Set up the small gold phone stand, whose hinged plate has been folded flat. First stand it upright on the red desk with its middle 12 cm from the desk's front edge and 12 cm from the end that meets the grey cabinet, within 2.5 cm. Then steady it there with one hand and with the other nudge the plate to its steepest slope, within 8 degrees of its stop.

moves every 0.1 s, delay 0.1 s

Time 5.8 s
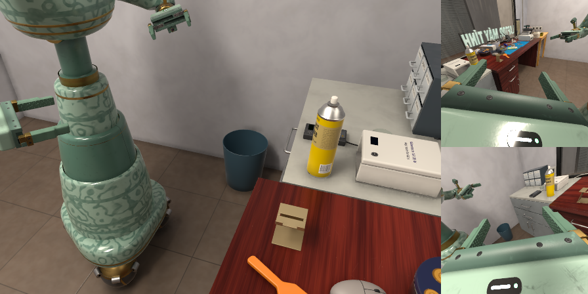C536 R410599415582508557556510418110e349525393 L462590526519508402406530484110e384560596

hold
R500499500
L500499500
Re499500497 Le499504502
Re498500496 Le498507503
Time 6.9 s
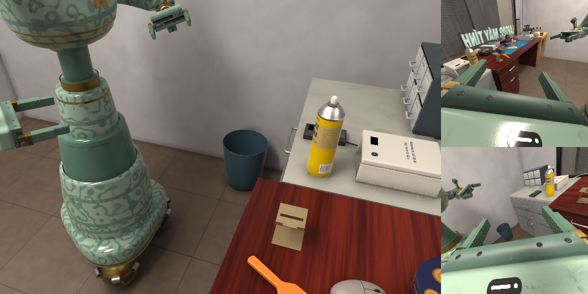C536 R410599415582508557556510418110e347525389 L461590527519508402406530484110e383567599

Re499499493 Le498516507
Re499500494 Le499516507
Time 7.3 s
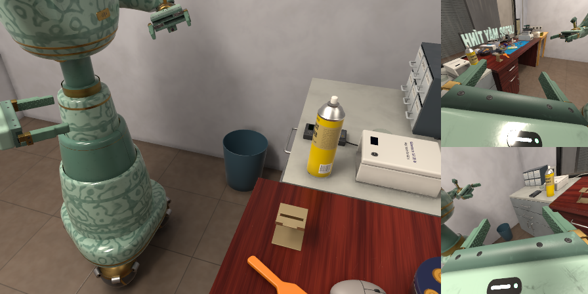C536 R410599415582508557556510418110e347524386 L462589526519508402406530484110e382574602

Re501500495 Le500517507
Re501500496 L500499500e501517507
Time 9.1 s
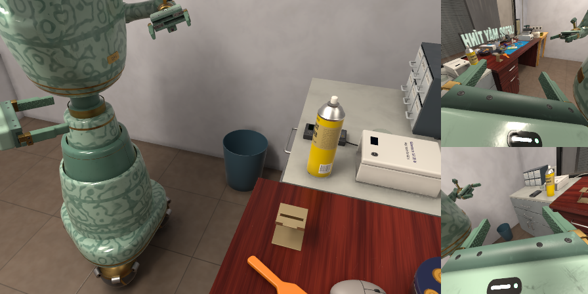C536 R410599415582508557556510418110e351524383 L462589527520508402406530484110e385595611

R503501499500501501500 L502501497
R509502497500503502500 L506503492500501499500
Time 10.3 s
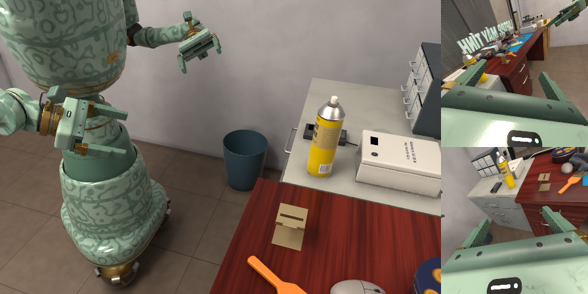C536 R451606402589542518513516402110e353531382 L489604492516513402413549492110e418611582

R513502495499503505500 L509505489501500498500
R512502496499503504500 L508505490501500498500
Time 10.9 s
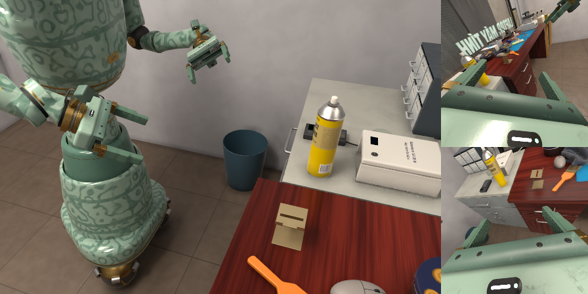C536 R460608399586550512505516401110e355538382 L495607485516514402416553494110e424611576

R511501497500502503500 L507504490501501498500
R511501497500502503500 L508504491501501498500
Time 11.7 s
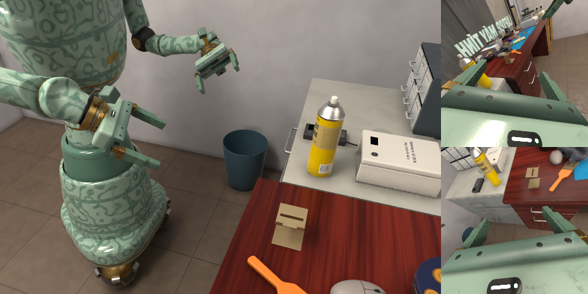C536 R469609397581558509500516401110e361544381 L501611477515515402418557496110e430610568

R530505491501503510500e528518499 L522511473502501495500
R542507489502503513500e542521500 L529516463503502494500
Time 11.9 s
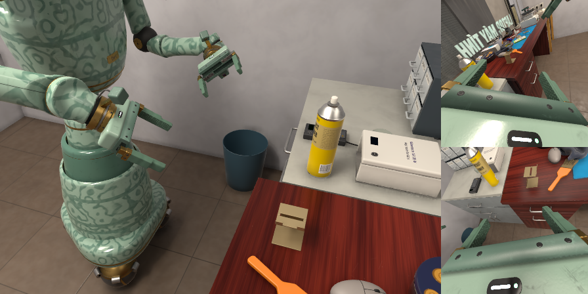C536 R474610395578563507496516401110e366548381 L505613472515515402420560497110e434609563

R546508489504503515500e550520503 L533518460503502493500
R544506489504504514500 L532517461503501493500
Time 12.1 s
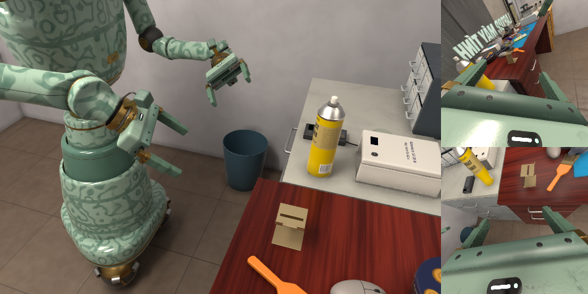C536 R484612392571570508493518402110e376552381 L512617464514517402423564500110e442605555

R539505491504503513500 L529515465503501493500
R531505493503503511500 L523513471503501495500
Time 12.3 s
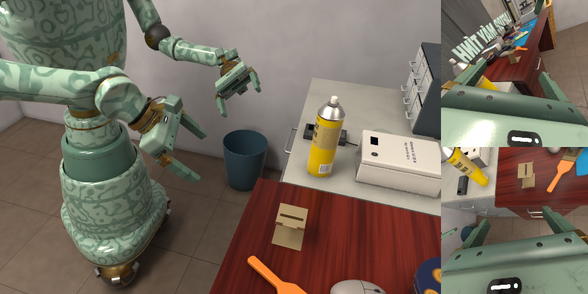C536 R492614390564577508489520403110e387555383 L518620456514517402426568502110e449600547

R520503496502502507500 L515508481502500497500
R509501498501501503500 L507504492502499498500
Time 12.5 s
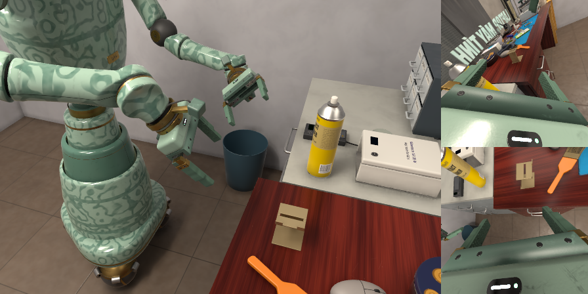C536 R498615389559580509486521403110e394556385 L521622452513518403428569503110e454595543

L502501498
hold
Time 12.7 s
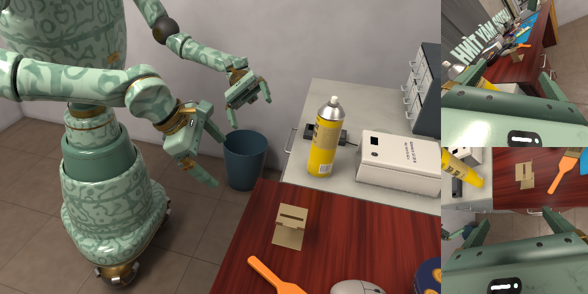C536 R498614389559580509486521403110e395556385 L522622451514519403429570503110e454594542

R500500500500501500500
hold
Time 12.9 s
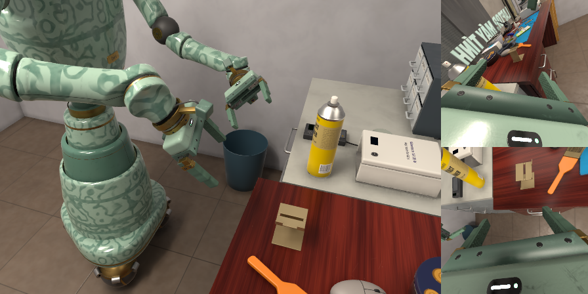C536 R498614389559581509486521403110e395556385 L522622451514519403429570503110e454594542

hold
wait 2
R499499500 L499499501
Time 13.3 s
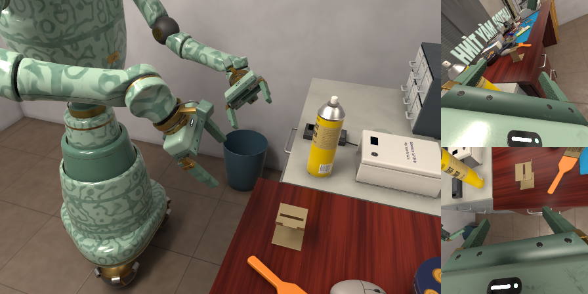C536 R498614389559581509485521403110e395556385 L522622451514519403429570503110e454594542

hold
hold
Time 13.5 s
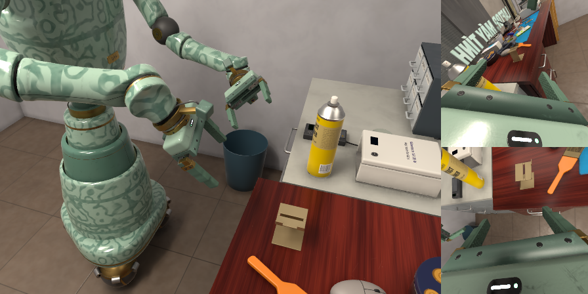C536 R498614389559581509485521403110e395556385 L522622451514519403429570504110e454595542

hold
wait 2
R499499500
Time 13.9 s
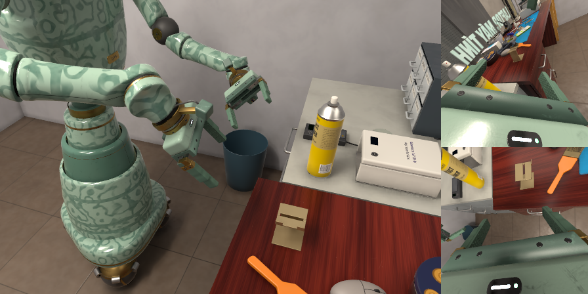C536 R498614389559581509485521403110e395556385 L522622451514519403429570504110e454595542

Re500501499 Le500505500
L500498500
R500499501e500504498 Le499510502
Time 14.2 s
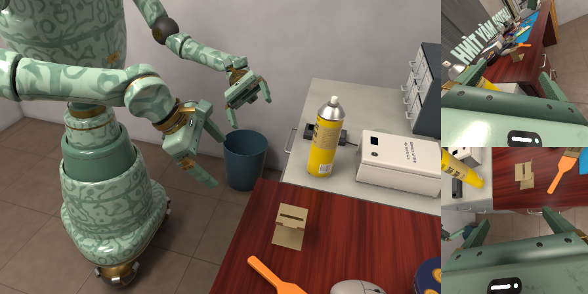C536 R498614389559581509485521403110e395556384 L522622451514519403429570504110e454596542

Re500504497 Le499512502
Re499506497 L499500501e499515503
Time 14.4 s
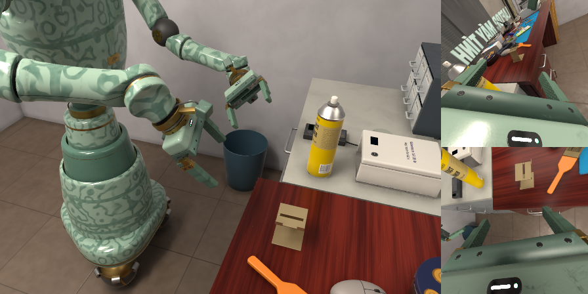C536 R498614389559581509485521403110e395557384 L522622451514519403429570504110e454598543

Re499506497 Le499514503
R499498500e499507497 Le500515503
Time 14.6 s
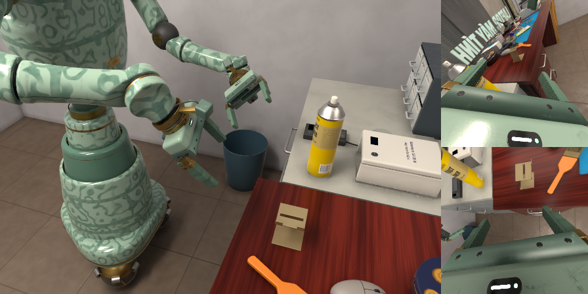C536 R498614389559581509485521403110e394558383 L522622451514520403429570504110e453601544

Re499507496 Le500517503
Re499508496 Le501518503
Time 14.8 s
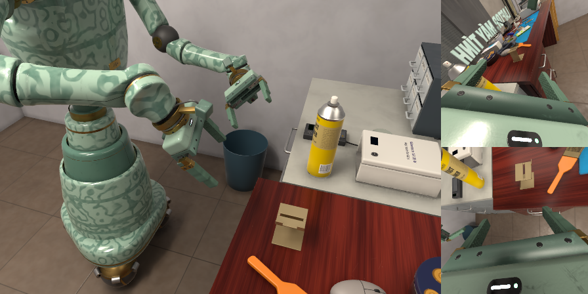C536 R498614389559581509485521403110e394560383 L522622451514520403429570504110e453605544

Re500509496 Le501519503
Re500510496 L500498501e502520503
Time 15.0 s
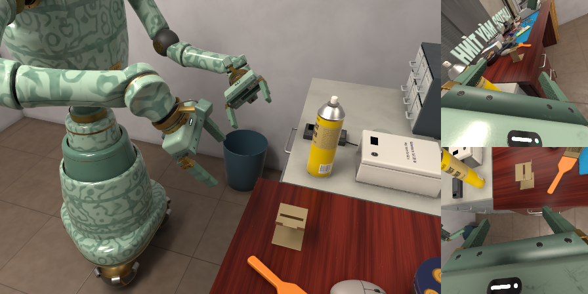C536 R498614389559581509485521403110e394562382 L522622451514520403429570504110e454608545

Re500510496 Le502521503
Re500511495 Le503521503
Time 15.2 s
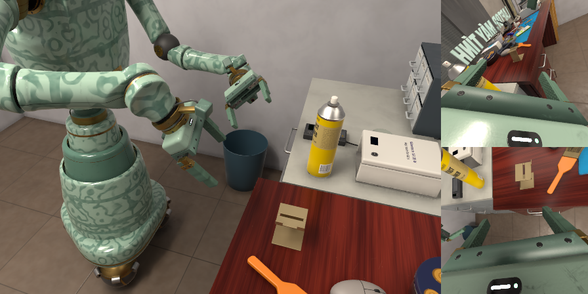C536 R498614389559581509485521403110e394564381 L522622451514520403429570504110e454613546

Re500512495 L499498500499501500500e504522502
Re500513495 Le505523502
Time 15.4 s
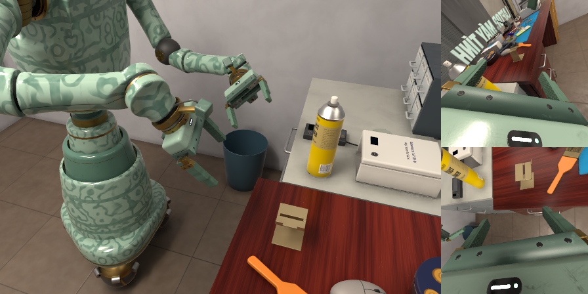C536 R498614389559581509485521403110e394566380 L522622451514520403429570504110e455617546

Re500513495 Le505523502
Re501513495 Le506523502
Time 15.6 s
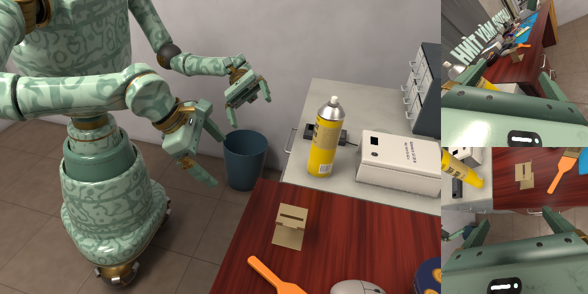C536 R498614389559580509485521403110e394569379 L522622451514519403429570504110e456622547

R499499501e501514495 Le506524501
Re501515495 Le507524500
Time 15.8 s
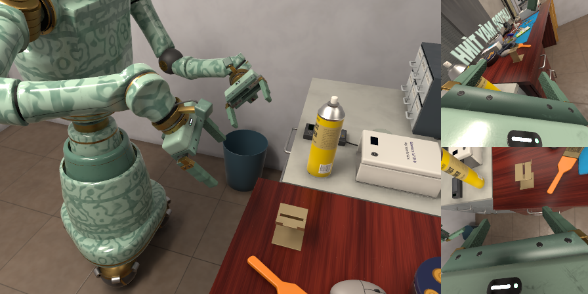C536 R498614389559580509485521403110e394572378 L522622451514519403429570504110e457627547

Re502515496 Le508524500
Re502515496 L499498501e508523500
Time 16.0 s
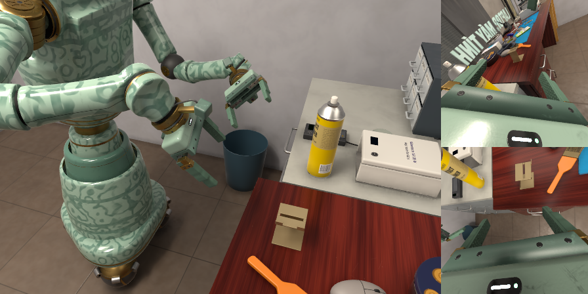C536 R498614389559580509485521403110e394575377 L522622451514519403429570504110e459632547

Re502515496 Le509522499
R499499501500499500500e503515496 Le509522499
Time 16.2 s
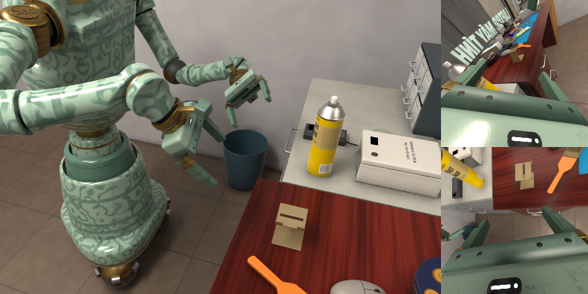C536 R498614389559580509485521403110e394578376 L522622451514519403429570504110e461637547

Re503516496 Le510522498
Re504516496 Le511521498
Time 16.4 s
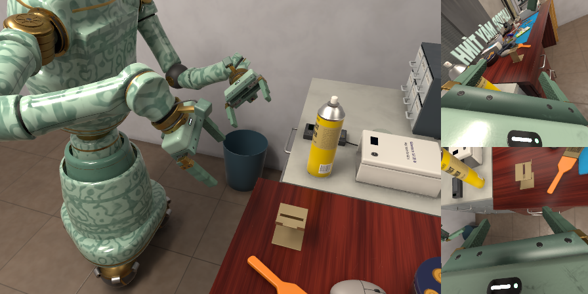C536 R498614389559580509486521403110e395581375 L522622451514519403429570504110e463641546

Re504516496 Le511521497
Re505516496 Le512521497
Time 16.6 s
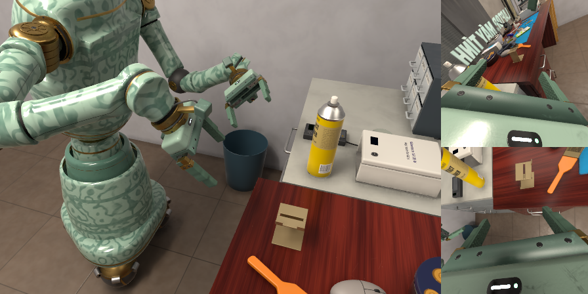C536 R498614389559580509486521403110e396585374 L522622451514519403429570504110e465645546

Re505516496 Le512521496
Re505516496 L499499501e513520496
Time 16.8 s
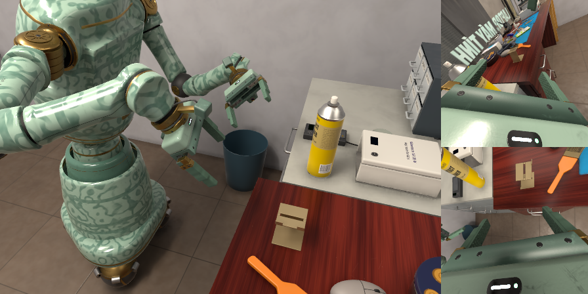C536 R498614389559580509486521403110e397588373 L522622451514519403429570504110e468650545

Re506516496 Le513520495
R499500501e506517496 Le514519495
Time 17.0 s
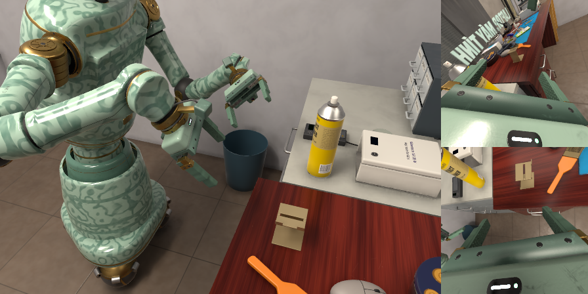C536 R498614389559580509486521403110e398591373 L522622451514519403429570504110e470654544

Re507517497 L500500500e515518494
Re507516497 Le515518494
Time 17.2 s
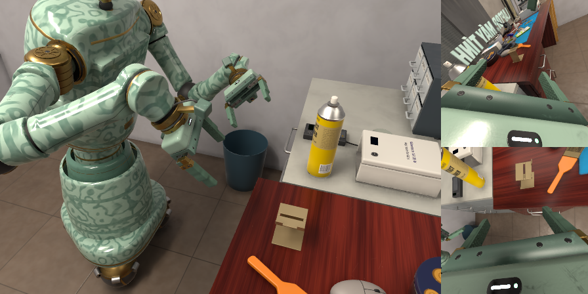C536 R498614389559580509486521403110e399595372 L522622451514519403429570504110e473658543

Re508516497 Le516517493
Re508517497 Le516517493
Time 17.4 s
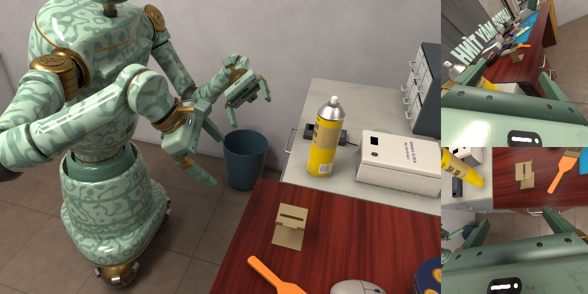C536 R498614389559580509486521403110e400598371 L522622451514519403429570504110e477661541

R499500500e509517497 Le517516493
Re509516497 L499500501e517516493
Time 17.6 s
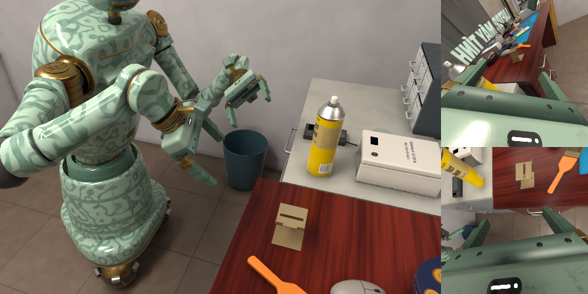C536 R498614389559580509486521403110e402602371 L522622451514519403429570503110e480665540

Re510516497 Le518515493
Re511516497 Le518514492
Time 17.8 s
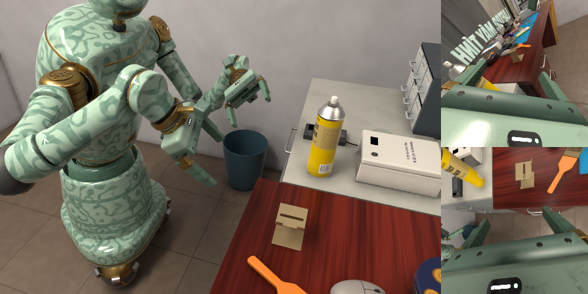C536 R498614389559580509486521403110e404605370 L522622451514519403429570503110e484668538

Re511516497 Le519513492
R499500500e511515497 L499500500e519513491
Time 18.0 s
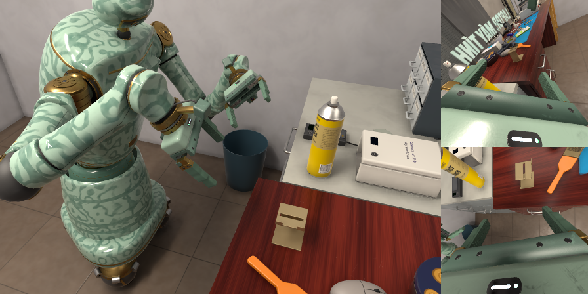C536 R498614389559580509486521403110e406608369 L522622451514519403429570503110e488671537

Re511514497 Le517511492
Re510512498 Le515509493
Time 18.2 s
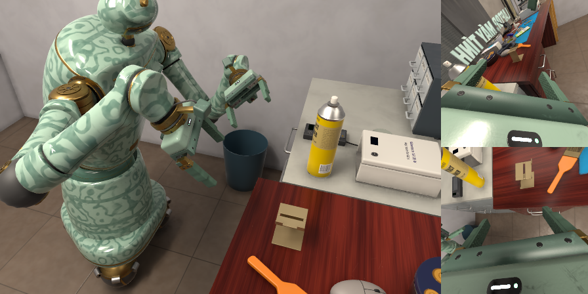C536 R498614389559580509486521403110e408611369 L522622451514519403429570503110e491673535

Re509509498 Le513507494
R500500501e508508498 L499500501e512507495
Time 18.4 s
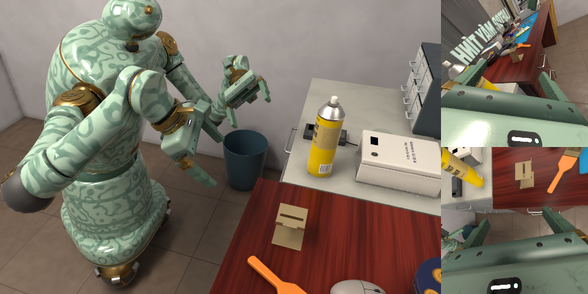C536 R498614389559580509486521403110e410613368 L522622451514519403429570503110e494675534

R500501501e508508499 Le511506495
Re507507499 L500501500e510505496
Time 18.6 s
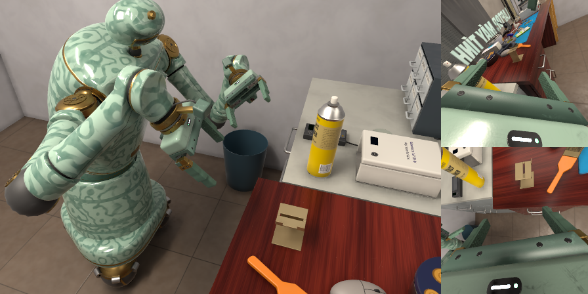C536 R498614389559580509486521403110e412615368 L522622451514519403429570503110e497676533

Re506506499 Le508504496
hold
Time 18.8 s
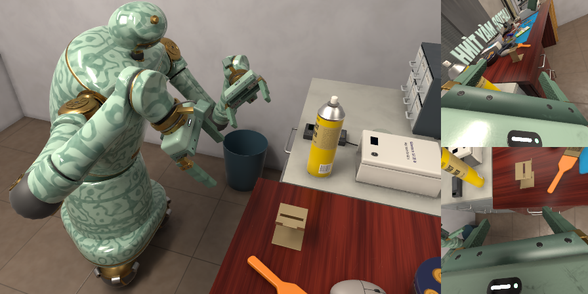C536 R498614389559580509486521403110e413616368 L522622451514519403429570503110e499677532

Re505504499 Le506503497
L499500501
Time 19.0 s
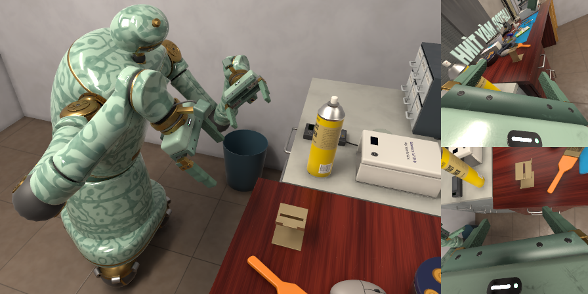C536 R498614389559580509486521403110e414617368 L522622451514519403429570503110e500677531

R500502500
Re502502500 Le503500499
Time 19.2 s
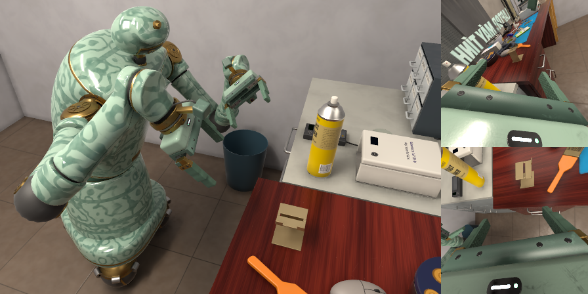C536 R498614389559580509486522403110e414618367 L522622451514519403428570503110e500678531

hold
hold
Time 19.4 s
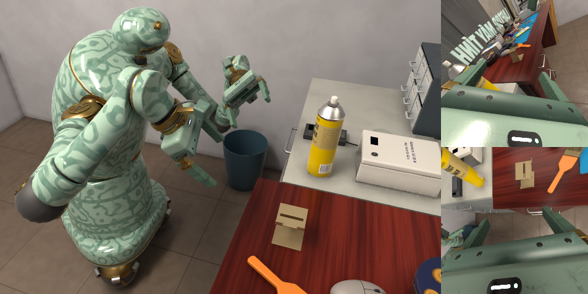C536 R498614389559580509486521403110e414618367 L522622451514519403429570503110e501678531

hold
hold
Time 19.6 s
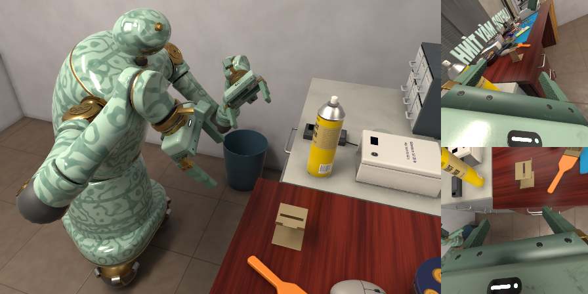C536 R498614389559580509486521403110e415618367 L522622451514519403429570503110e501678531

hold
R503502499500500501485 L501503496501500501475
